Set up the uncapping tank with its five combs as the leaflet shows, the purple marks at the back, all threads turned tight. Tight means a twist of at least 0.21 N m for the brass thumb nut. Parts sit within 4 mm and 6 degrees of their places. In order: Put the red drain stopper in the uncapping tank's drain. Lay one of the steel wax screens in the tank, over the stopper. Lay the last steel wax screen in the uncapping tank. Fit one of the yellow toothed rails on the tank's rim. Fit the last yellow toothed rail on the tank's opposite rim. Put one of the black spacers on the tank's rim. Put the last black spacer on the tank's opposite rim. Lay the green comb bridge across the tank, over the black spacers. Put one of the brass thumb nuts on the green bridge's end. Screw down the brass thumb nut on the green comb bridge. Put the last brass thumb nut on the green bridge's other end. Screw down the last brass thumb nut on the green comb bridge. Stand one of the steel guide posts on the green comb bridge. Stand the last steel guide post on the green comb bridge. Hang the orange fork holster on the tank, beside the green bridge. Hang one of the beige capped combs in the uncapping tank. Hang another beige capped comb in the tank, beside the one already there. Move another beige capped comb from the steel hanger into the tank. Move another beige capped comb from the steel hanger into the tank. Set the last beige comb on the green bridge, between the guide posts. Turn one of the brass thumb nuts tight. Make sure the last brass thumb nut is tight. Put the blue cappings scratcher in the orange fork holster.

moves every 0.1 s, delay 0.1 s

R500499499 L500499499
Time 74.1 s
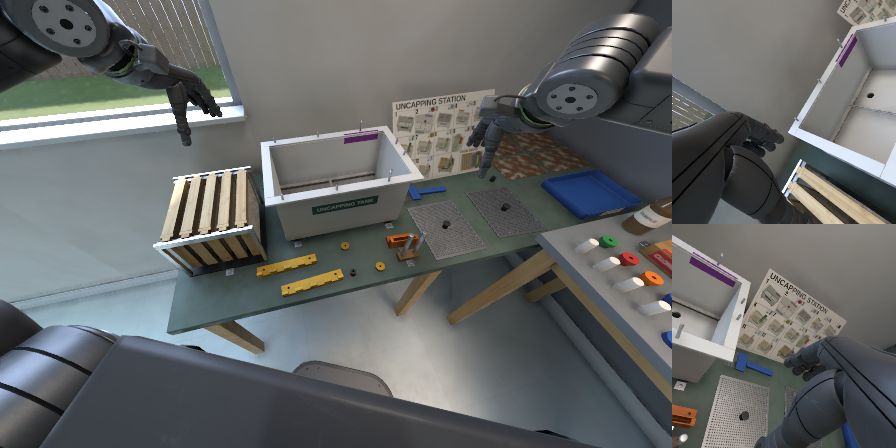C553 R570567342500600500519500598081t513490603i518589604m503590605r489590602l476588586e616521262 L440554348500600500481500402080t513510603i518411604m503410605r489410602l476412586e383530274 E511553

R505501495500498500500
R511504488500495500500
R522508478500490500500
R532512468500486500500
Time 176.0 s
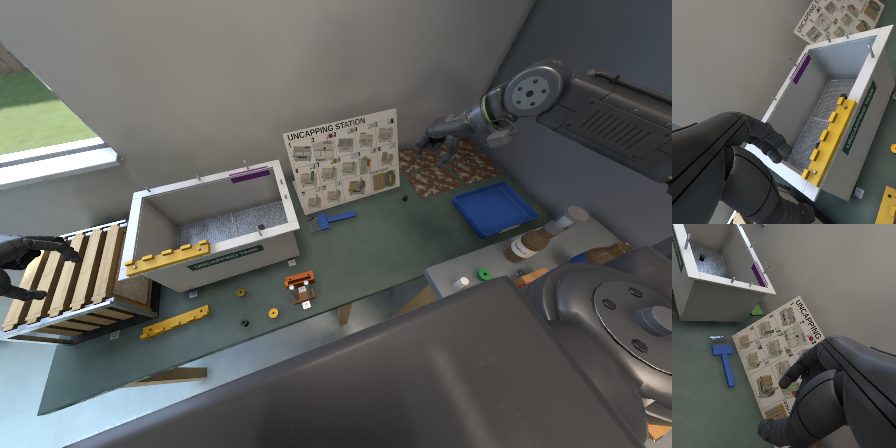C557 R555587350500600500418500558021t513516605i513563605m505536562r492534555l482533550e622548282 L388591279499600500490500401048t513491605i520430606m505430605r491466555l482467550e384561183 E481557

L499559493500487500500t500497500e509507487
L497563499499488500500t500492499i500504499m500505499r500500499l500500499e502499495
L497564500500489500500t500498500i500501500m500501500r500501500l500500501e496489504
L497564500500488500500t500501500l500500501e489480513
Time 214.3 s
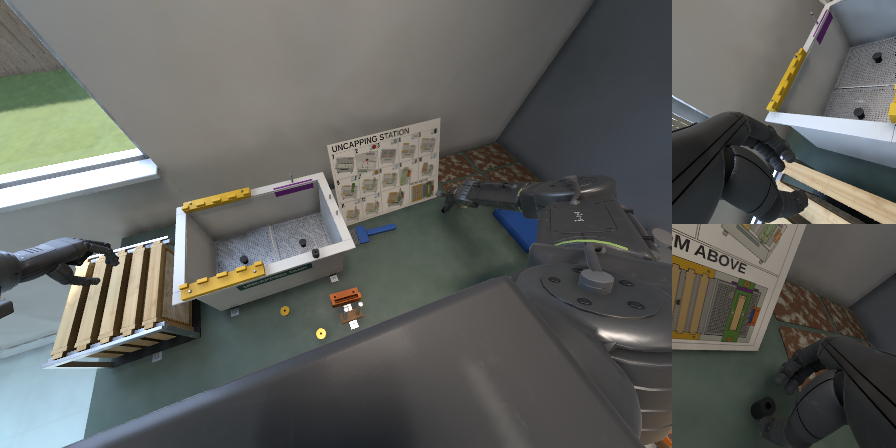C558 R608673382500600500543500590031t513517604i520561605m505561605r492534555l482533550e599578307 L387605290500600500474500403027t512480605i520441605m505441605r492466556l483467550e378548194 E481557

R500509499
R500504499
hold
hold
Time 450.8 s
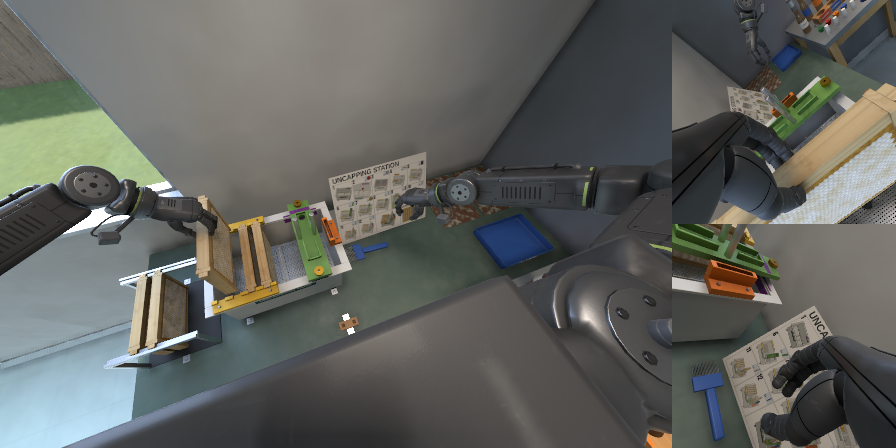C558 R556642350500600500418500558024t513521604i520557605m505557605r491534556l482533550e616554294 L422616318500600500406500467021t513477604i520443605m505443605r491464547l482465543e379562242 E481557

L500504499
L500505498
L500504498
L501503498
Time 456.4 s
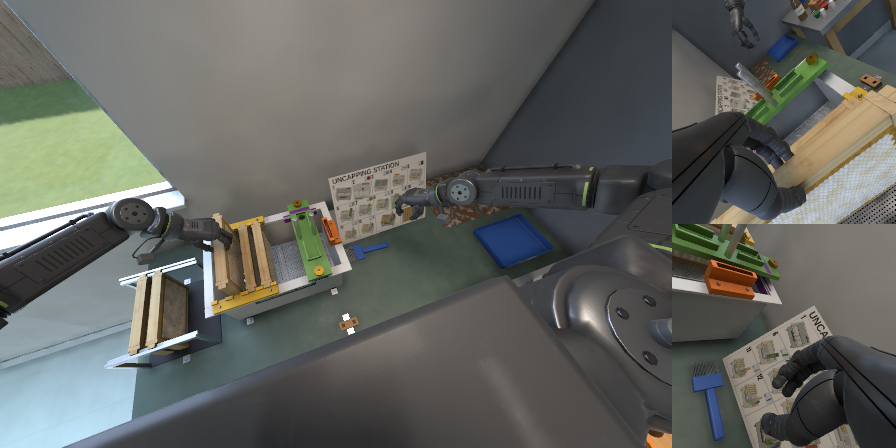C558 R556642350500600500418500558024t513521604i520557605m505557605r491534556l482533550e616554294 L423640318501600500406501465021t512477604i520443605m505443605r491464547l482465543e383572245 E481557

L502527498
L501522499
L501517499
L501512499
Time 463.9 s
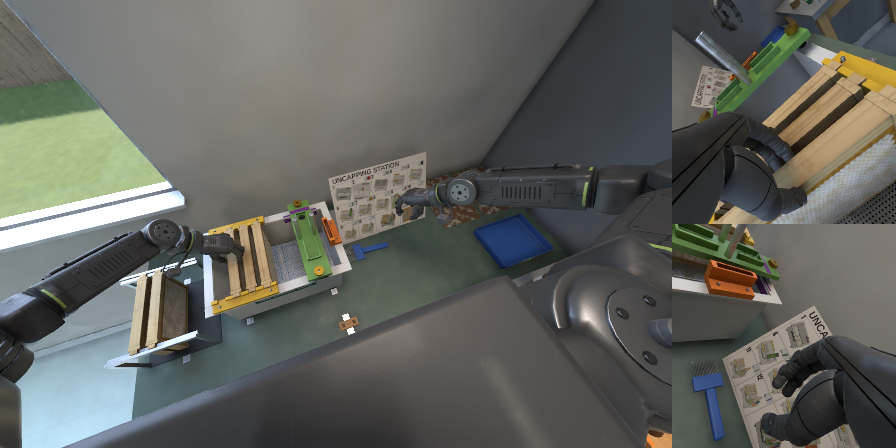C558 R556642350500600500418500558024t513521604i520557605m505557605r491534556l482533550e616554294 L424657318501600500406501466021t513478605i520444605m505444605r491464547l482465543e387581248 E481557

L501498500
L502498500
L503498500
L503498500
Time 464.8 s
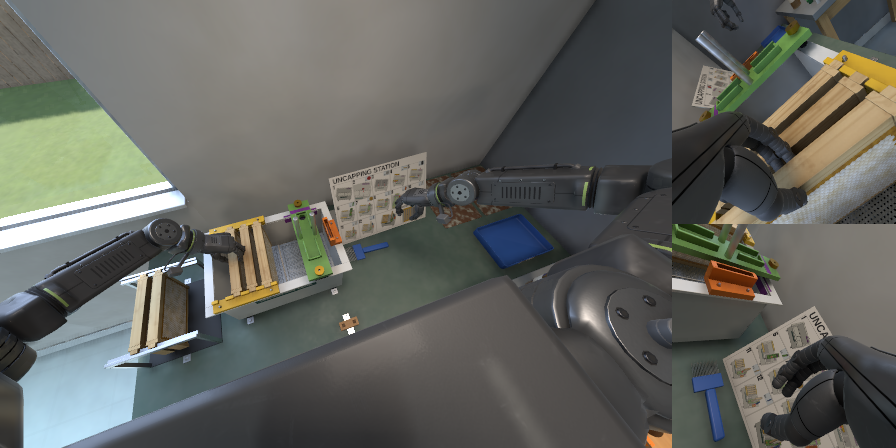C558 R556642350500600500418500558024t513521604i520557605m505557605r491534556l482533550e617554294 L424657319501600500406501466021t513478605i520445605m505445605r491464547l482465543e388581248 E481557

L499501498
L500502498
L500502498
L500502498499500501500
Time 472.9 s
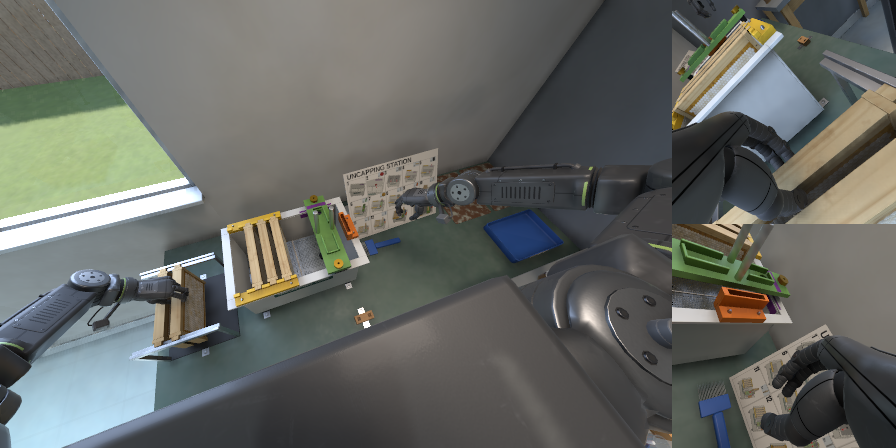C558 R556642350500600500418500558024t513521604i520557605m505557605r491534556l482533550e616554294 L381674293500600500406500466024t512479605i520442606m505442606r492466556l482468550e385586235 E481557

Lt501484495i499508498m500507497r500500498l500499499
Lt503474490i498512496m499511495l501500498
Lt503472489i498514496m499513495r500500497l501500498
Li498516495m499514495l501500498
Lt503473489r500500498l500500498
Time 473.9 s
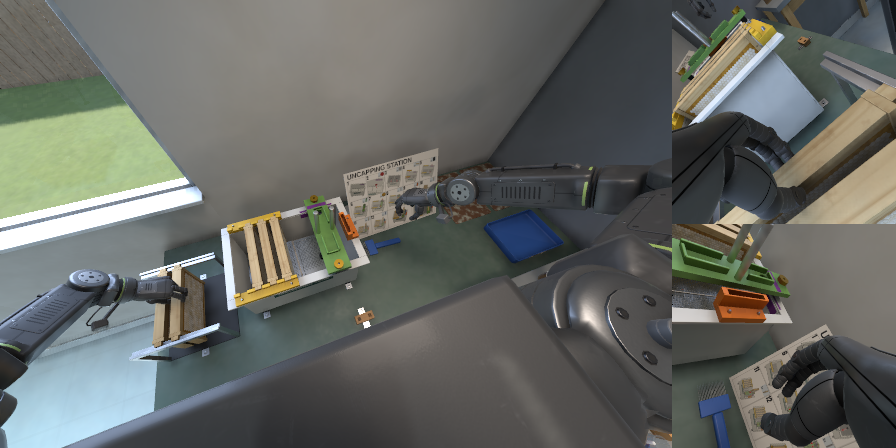C558 R556642350500600500418500558024t513521604i520557605m505557605r491534556l482533550e617554294 L381672292499600500406499466021t512477605i520443605m505443605r492466550l482467545e384584233 E481557

L502478499
Lr500499498l500499499
hold
hold
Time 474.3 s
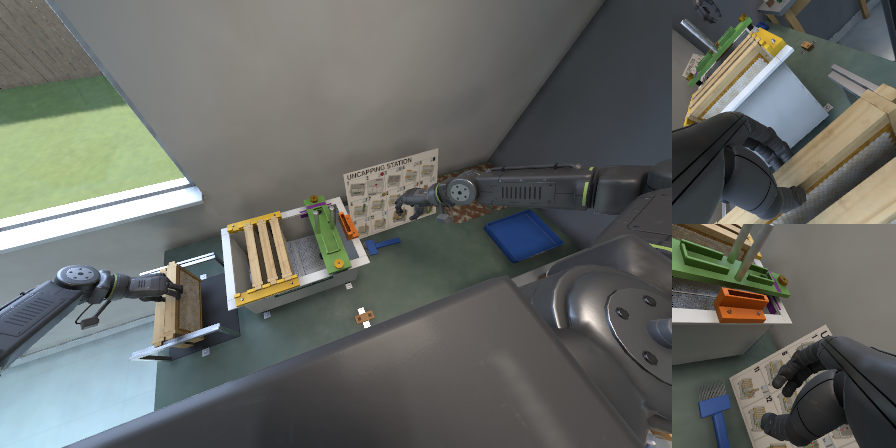C558 R556642350500600500418500558024t513521604i520557605m505557605r491534556l482533550e616554294 L381666293499600500406499466021t513477605i519443605m505443605r492466548l482466543e382581231 E481557

hold
hold
Lr499499499l500499500
hold
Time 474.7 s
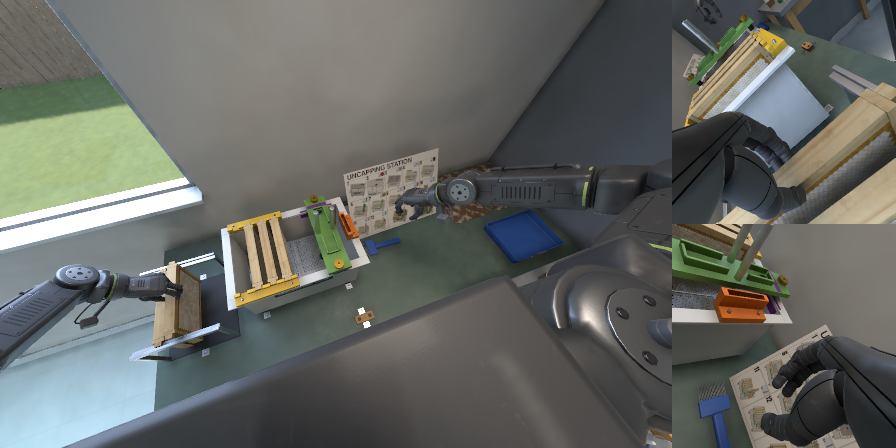C558 R556642350500600500418500558024t513521604i520557605m505557605r491534556l482533550e617554294 L381667292500600500406500466021t512477605i519443605m505443605r492465547l482466543e382581231 E481557

hold
L501494499
L501491500
L501485500
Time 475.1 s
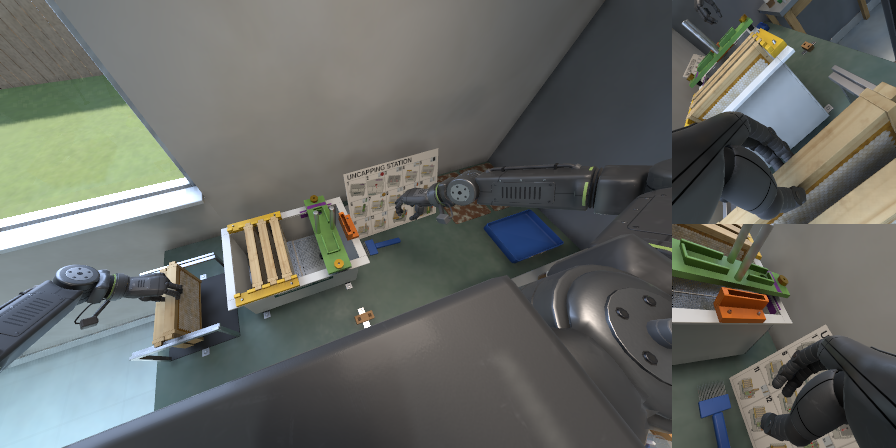C558 R556642350500600500418500558024t513521604i520557605m505557605r491534556l482533550e616554294 L381666292500600500406500466021t513477605i519443605m505443605r491465547l482465543e382580231 E481557

L501478499
L501470498
L501463499
L501456499
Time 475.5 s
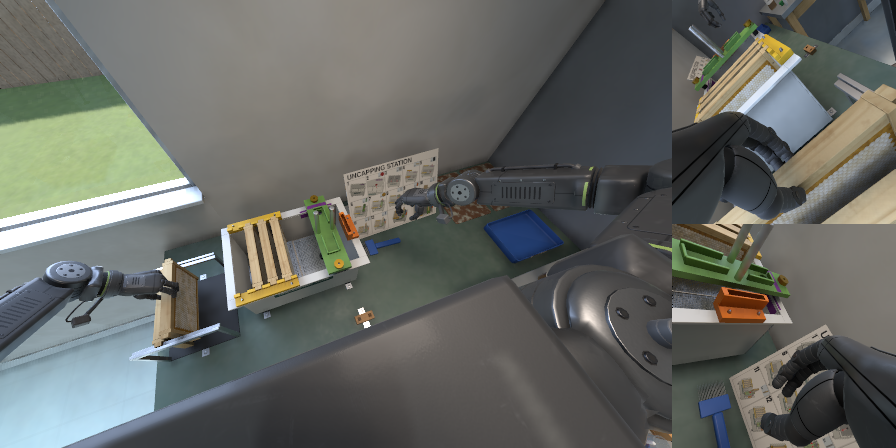C558 R556642350500600500418500558024t513521604i520557605m505557605r491534556l482533550e616554294 L381659292499600500406499466021t512477605i519443605m505443605r491465547l482465543e380576227 E481557

L501450499
L501444500
L504442500e493476487
L513445506e495480492
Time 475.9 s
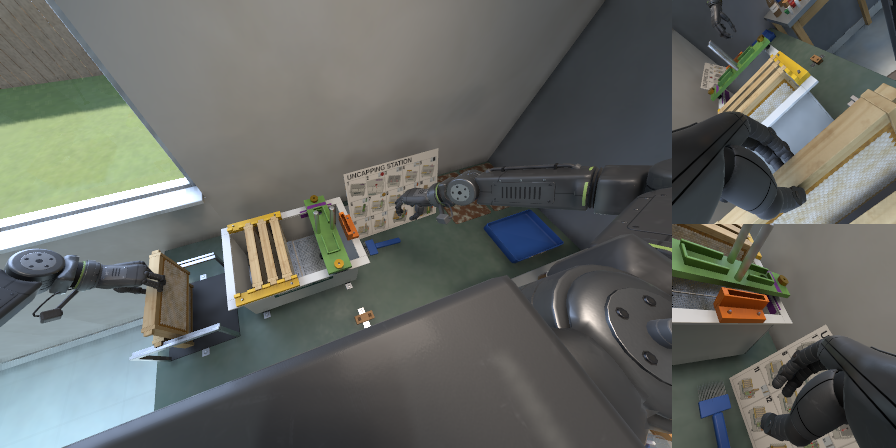C558 R556642350500600500418500558024t513521604i520557605m505557605r491534556l482533550e616554294 L381642293499600500406499466021t512477605i519443605m505443605r491465547l482465543e377567222 E481557

L524449512e496484501
L536455518t502473489m500514494r500499500e498489507
L544461522e499493514
L551471524e501499519
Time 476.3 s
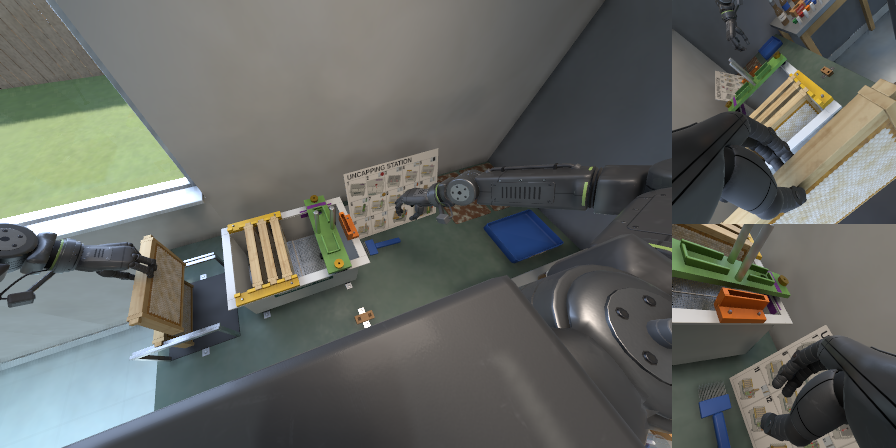C558 R556642350500600500418500558024t513521604i520557605m505557605r491534556l482533550e616554294 L390625298499600500406499467021t512477605i519443605m506443605r491464547l482465543e376562222 E481557

L555480524500501500500e503504525
L555482526e504503529
L553480528e506503535
L549479529e508503538
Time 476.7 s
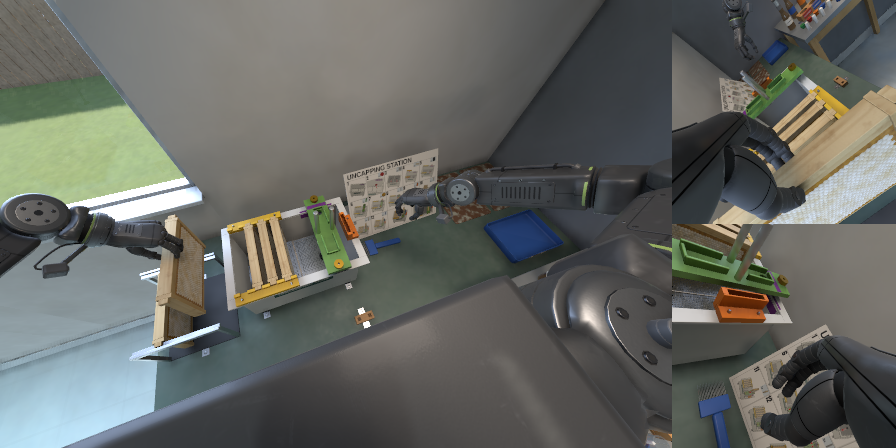C558 R556642350500600500418500558024t513521604i520557605m505557605r491534556l482533550e616554294 L409618307499600499406499467021t512477605i520443605m506443606r491464547l482465543e377563232 E481557

L545480527e509502536
L539484524e510501534
L532489519e509501527
L521499511e507503518
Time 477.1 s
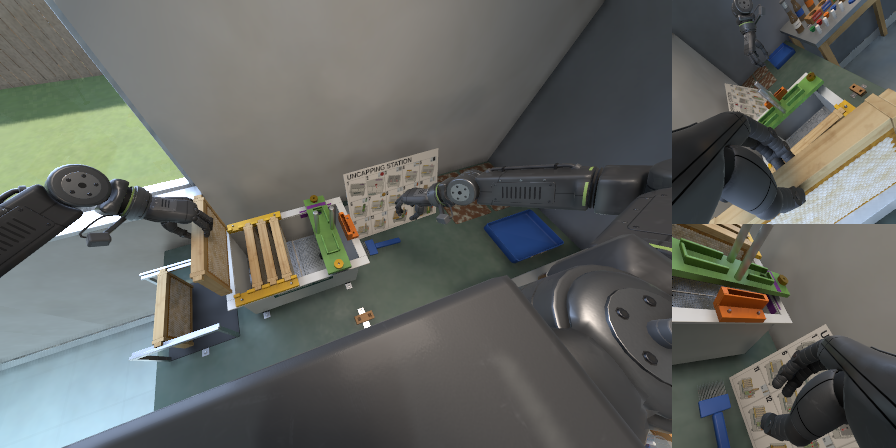C558 R556642350500600500418500558024t513521604i520557605m505557605r491534556l482533550e616554294 L424612317499600499405499467021t512477605i520443605m506443605r491464547l482465543e380564243 E481557

L510506504e505505511
L502508499e502504503
L500505498e501503501
Le501501502
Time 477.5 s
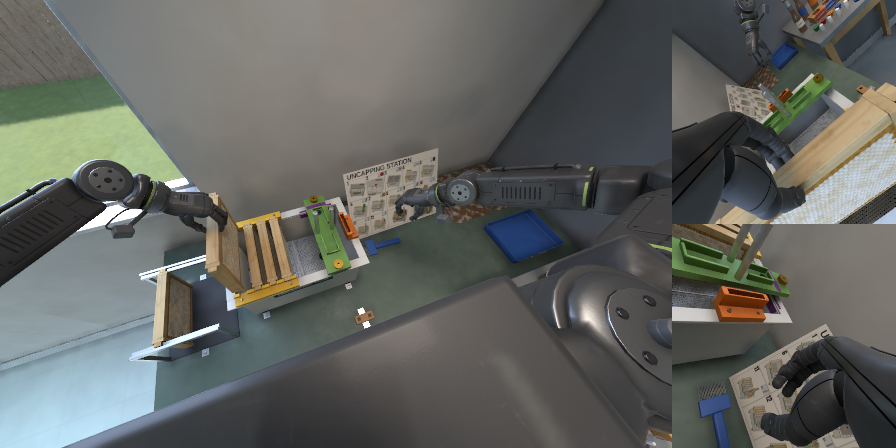C558 R556642350500600500418500558024t513521604i520557605m505557605r491534556l482533550e616554294 L428615320499600499405499467021t512477605i520443605m506443605r491464547l482465543e381565245 E481557

hold
hold
L500497498
hold
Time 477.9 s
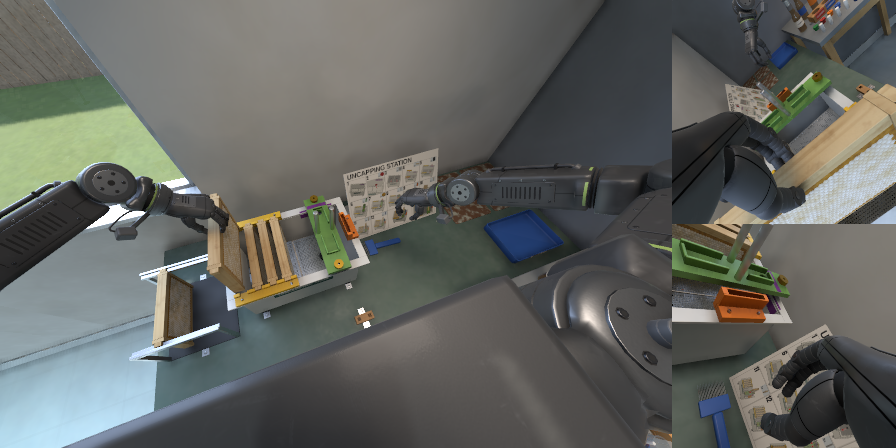C558 R556642350500600500418500558024t513521604i520557605m505557605r491534556l482533550e616554294 L428616320499600500405499467021t512477605i520443605m506443605r491464547l482465543e381566245 E481557

hold
L499497497
hold
hold
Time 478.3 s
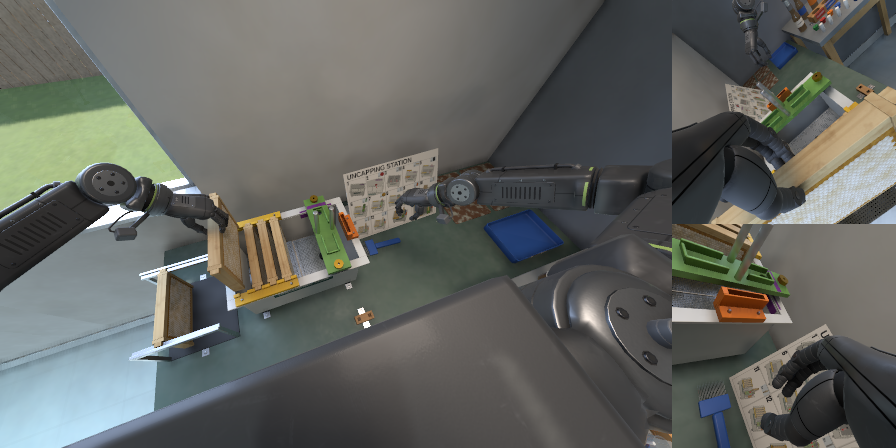C558 R556642350500600500418500558024t513521604i520557605m505557605r491534556l482533550e616554294 L428616319499600500405499467021t512477605i520443605m506443605r491464547l482465543e381566245 E481557

hold
Lt504473489i499514496
hold
hold
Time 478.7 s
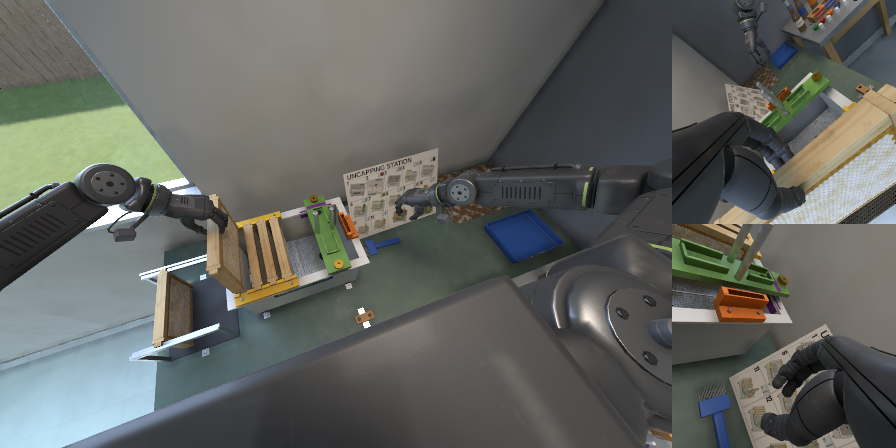C558 R556642350500600500418500558024t513521604i520557605m505557605r491534556l482533550e616554294 L428616319499600500405499467021t512477605i520443605m506443605r491464547l482465543e381566245 E481557

hold
hold
L501496499
hold
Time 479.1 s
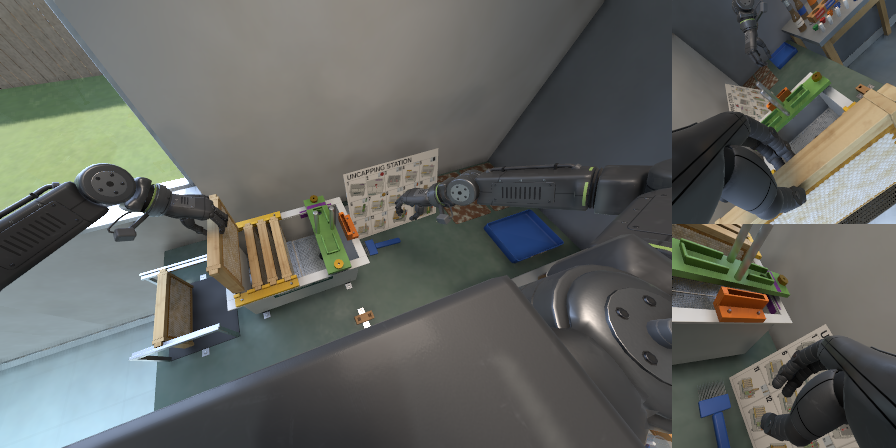C558 R556642350500600500418500558024t513521604i520557605m505557605r491534556l482533550e616554294 L428616319499600500405499467021t513477605i521443606m506443605r491464547l482465543e381566245 E481557

hold
hold
hold
hold
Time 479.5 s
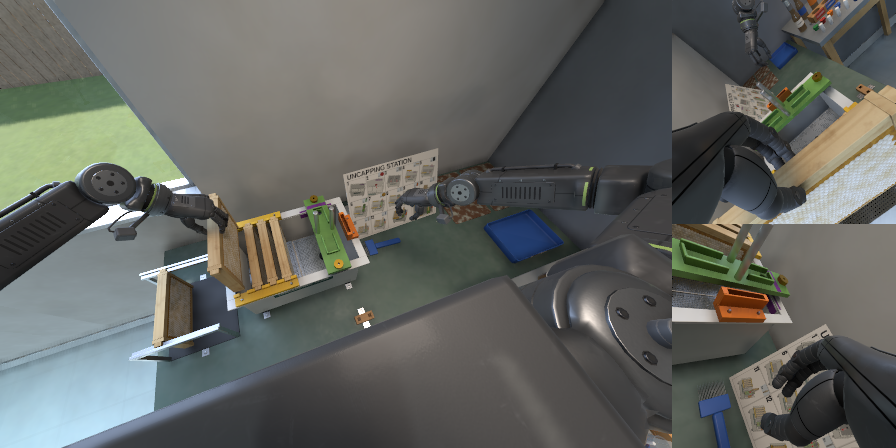C558 R556642350500600500418500558024t513521604i520557605m505557605r491534556l482533550e616554294 L428616319499600500405499467021t513477605i521443606m506443605r491464547l482465543e381566245 E481557

hold
hold
L500498499500499500500m498515493
L500498500500498500500
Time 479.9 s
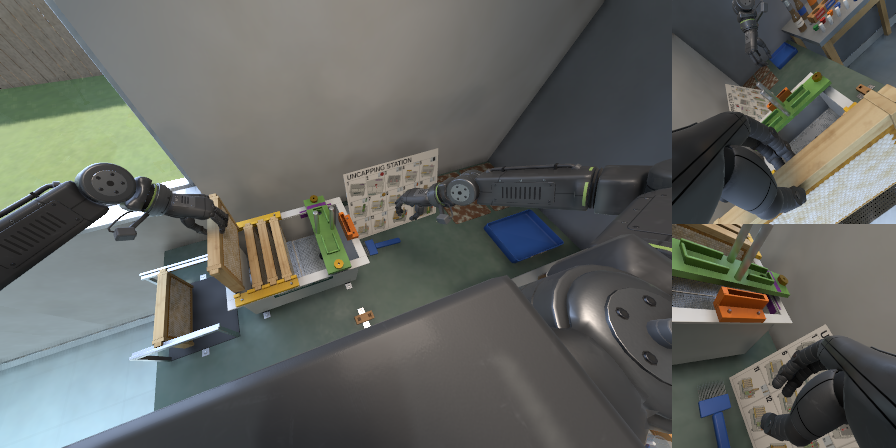C558 R556642350500600500418500558024t513521604i520557605m505557605r491534556l482533550e616554294 L428616319499600500405499467021t513477605i521443606m506443605r491464547l482465543e381566245 E481557

L500499500500498500500
L500501500500498500500
L500504499
L500505499
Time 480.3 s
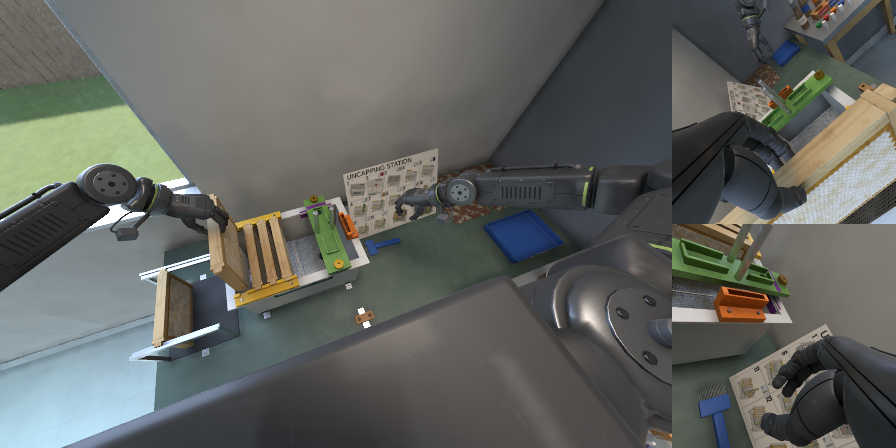C558 R556642350500600500418500558024t513521604i520557605m505557605r491534556l482533550e616554294 L428617320499600499406499465021t513477605i520443606m504443605r491464547l482465543e381566245 E481557

L500505498
L501504498
L501503498
hold
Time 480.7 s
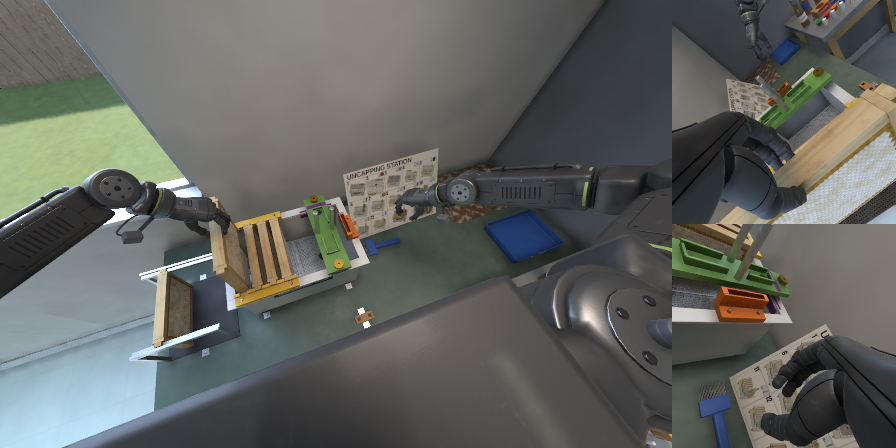C558 R556642350500600500418500558024t513521604i520557605m505557605r491534556l482533550e616554294 L428620320499600499406499465021t513477605i520443606m504443605r491464547l482465543e381567245 E481557

L500499498
hold
hold
hold
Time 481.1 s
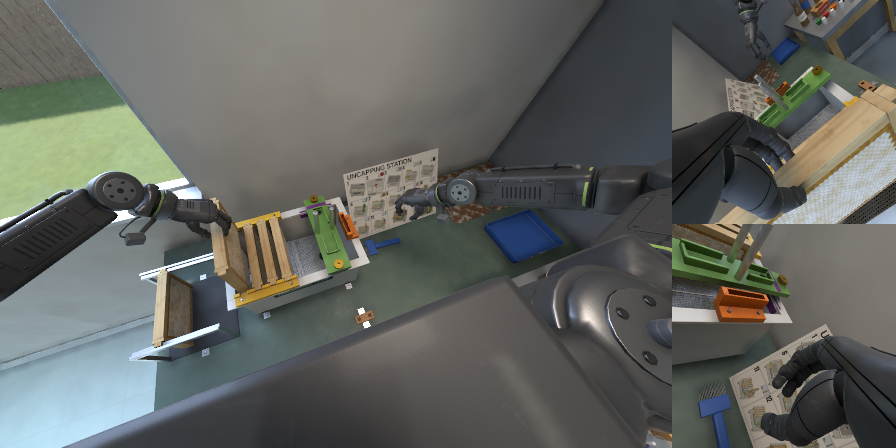C558 R556642350500600500418500558024t513521604i520557605m505557605r491534556l482533550e616554294 L428620320499600499406499465021t513477605i520443606m504443605r491464547l482465543e381568245 E481557

L500499499
L500501499
L500506498
L500512498
L499520499t501472489i498515495m500513494
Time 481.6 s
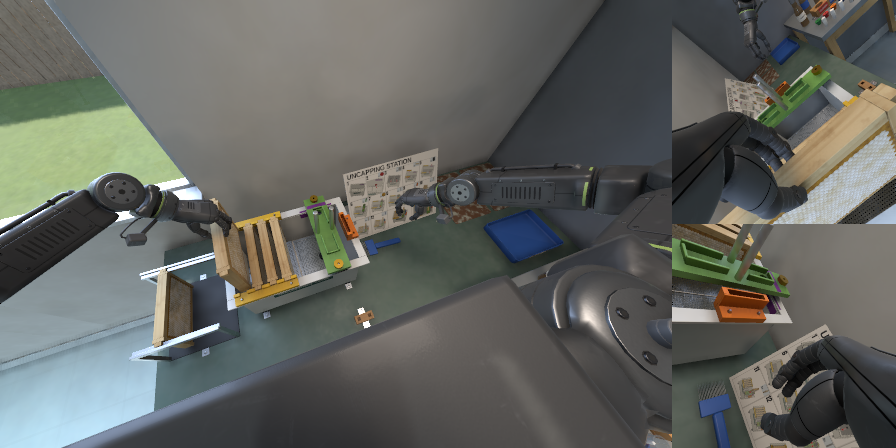C558 R556642350500600500418500558024t513521604i520557605m505557605r491534556l482533550e616554294 L428622320499600499406499465021t514477605i521443606m504444605r491464547l482465543e381569245 E481557

L498528501
L497536503e505512503
L496540504t495472488m500512495e506514504
L496541503e507515504
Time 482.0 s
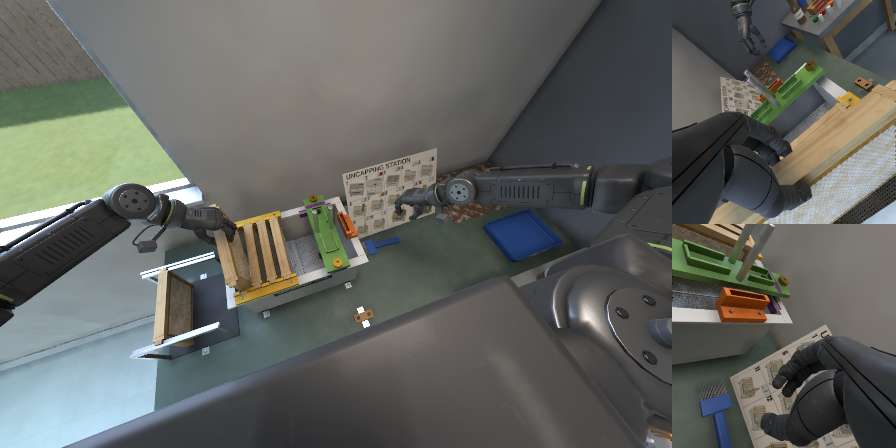C557 R556642351500600500418500558024t513521604i520557605m505557605r491534556l482533550e615554296 L428630321500600500406500465019t517477605i521444605m505445603r491464547l482465543e382572248 E481557

L495548501t499471488m500510497e509520505
L497501504500500500500
L494499505
hold
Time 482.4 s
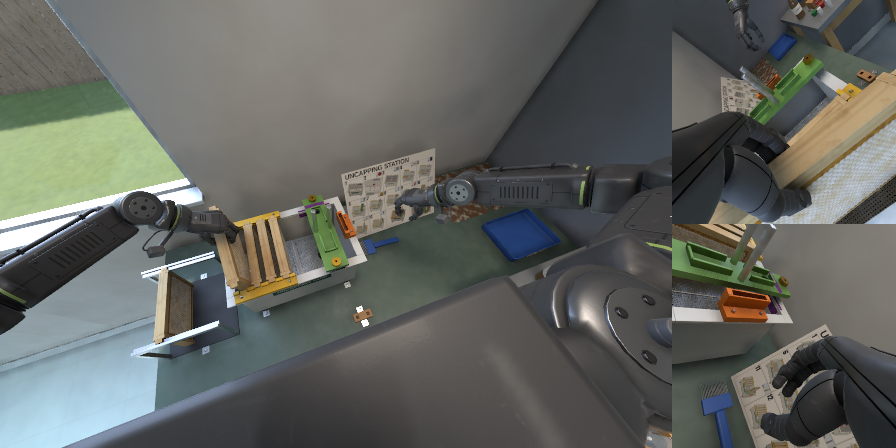C557 R555643352499600500418499558024t513521604i520557605m505557605r491534556l482533550e613554299 L427632323498600505406500466019t516481605i520449604m505450602r491464545l482465543e380573249 E481557

L494499505497499498500
hold
hold
L497501502
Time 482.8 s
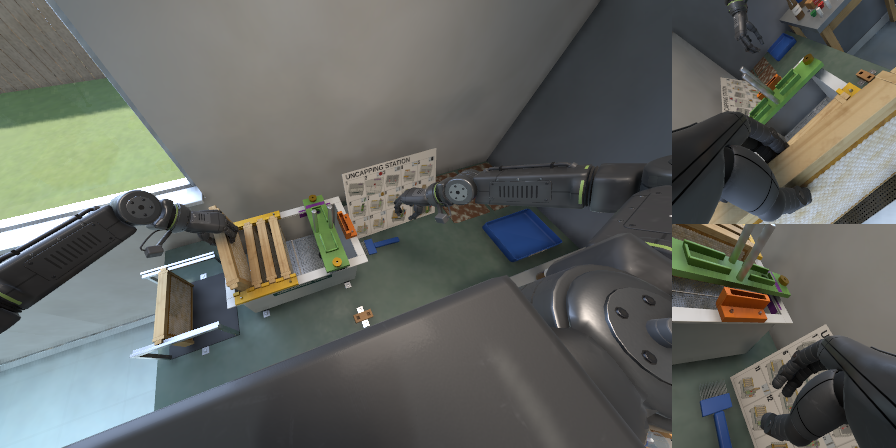C557 R555642351500600500418500558024t513521604i520557605m505557605r491534556l482533550e615554296 L428630321499600504406501466019t517479605i521447604m505448603r491463547l482465543e382572246 E481557

L499501500
L499501499
hold
L498499501498500500500
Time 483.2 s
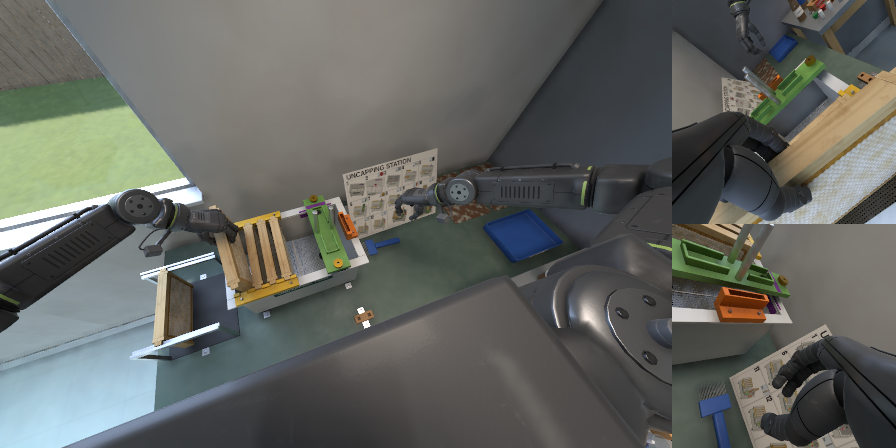C557 R556642351500600500418500558024t513521604i520557605m505557605r491534556l482533550e615554295 L428630321500600503406501465019t517479605i521446605m505447604r491463547l482465543e382572246 E481557

L498498502497501499500
L498497503497502499500
L497496503497502499500
L497496502497502500500
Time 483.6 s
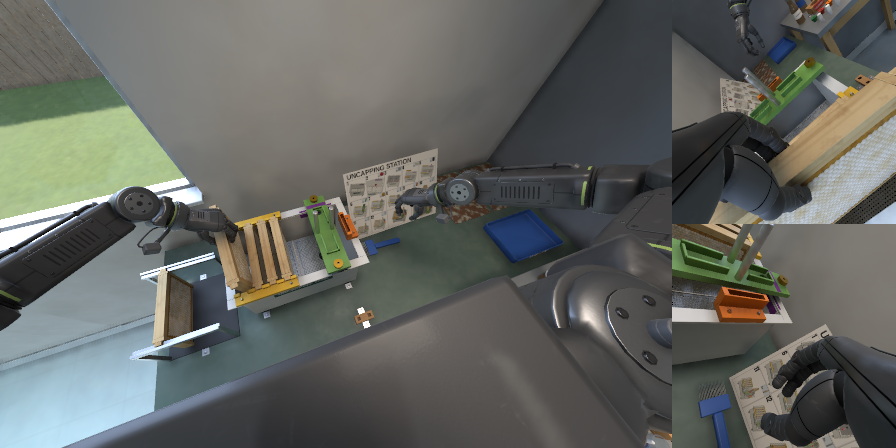C557 R556642350500600500418500558024t513521604i520557605m505557605r491534556l482533550e615554295 L428630321500600500406500467019t517479605i520446605m505447604r491463547l482465543e383572247 E481557

L497495502497501500500
L498495502497502500500
L498495503496502499500
L498496503496502499500
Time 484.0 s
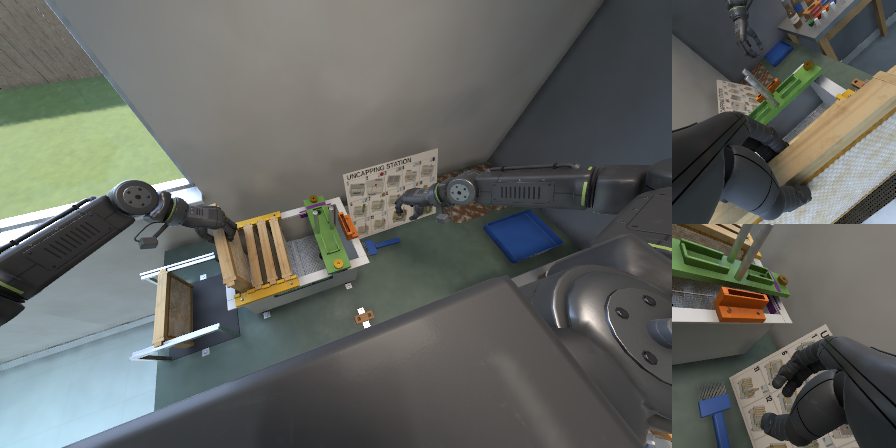C558 R556642350500600500418500558024t513521604i520557605m505557605r491534556l482533550e616554294 L428629322501600497405500469019t517478605i520446605m505447604r491463547l482465543e384572249 E481557

L498496502497502499500
L498496502497502500500
L497496502497502500500
L497496503497502500500
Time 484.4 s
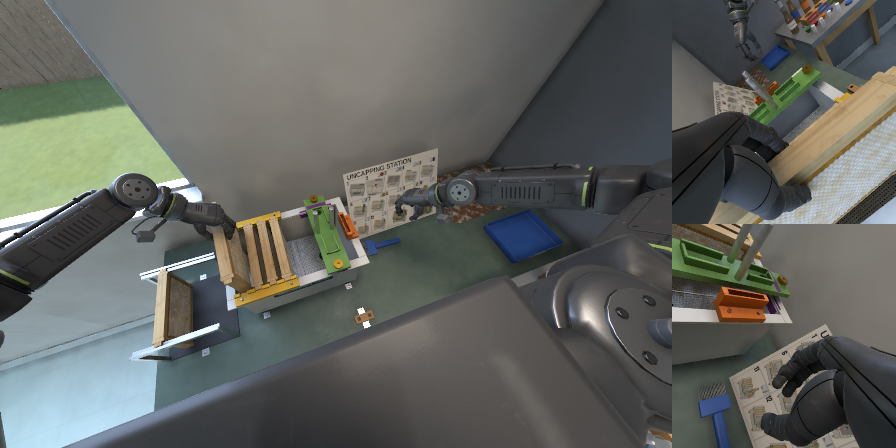C558 R556642350500600500418500558024t513521604i520557605m505557605r491534556l482533550e616554294 L427628323502600493404499472019t517478605i520445605m505447604r491463547l482465543e385572252 E481557

L497496502497502500500
hold
hold
hold
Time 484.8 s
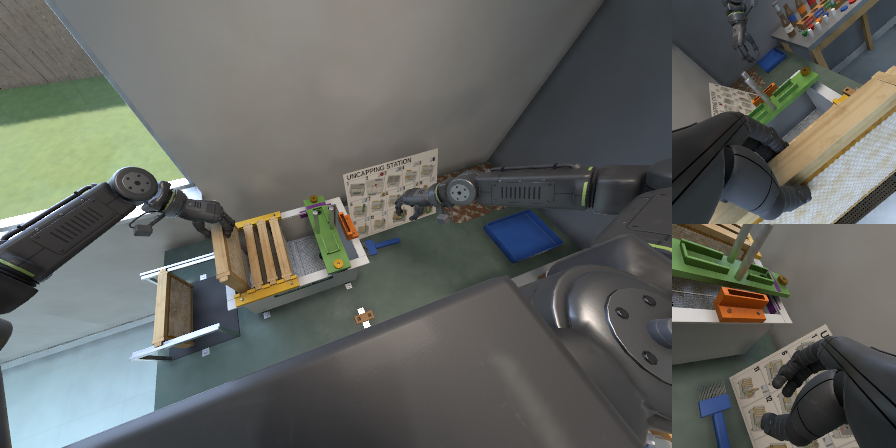C558 R556643350500600500418500558024t513521604i520557605m505557605r491534556l482533550e616554294 L426627323502599490404499474019t517478605i520445605m505447604r491463547l482465543e386571253 E481557

L499497500499501500500
L499496500498501499500
L498495500498502499500
L499494499498502499500
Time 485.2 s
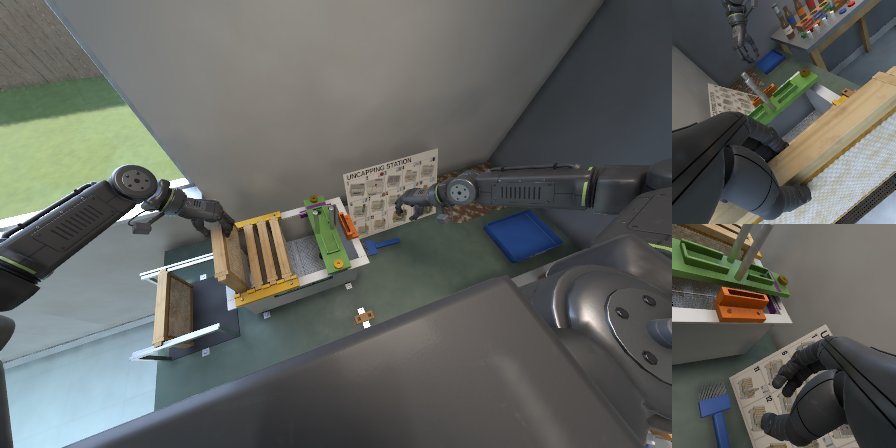C558 R556643350500600500418500558024t513521604i520557605m505557605r491534556l482533550e616554294 L426627323503599488403499475019t517478605i520445605m505447604r491463547l482465543e386571254 E481557

L499494499498502500500
L499494499498502500500
L499494499498502500500t500471489m500511495e503495507
L499494499498502499500e502493507
